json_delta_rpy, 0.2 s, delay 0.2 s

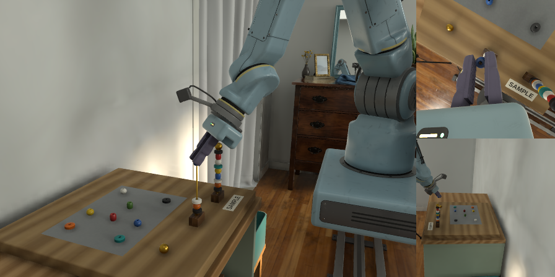R 406 276 927, 47 38 -80, 63 -78 0, 13. Base. Camera 135 881 1144, 36 -89 -26, -92 -38 1

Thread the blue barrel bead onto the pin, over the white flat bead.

{"arm": {"position": {"x": 0.3, "y": 0.2, "z": -27.0}, "grip": 0.13}}
